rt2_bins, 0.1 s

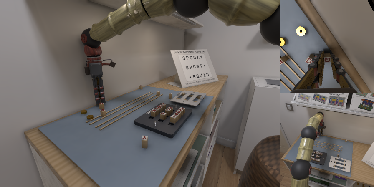R 696 406 42, 0 -1 -100, 99 -17 0, 17. Camera 68 533 261, 83 -47 -31, -50 -86 -3

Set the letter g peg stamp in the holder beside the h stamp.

0 128 127 131 128 128 128 233
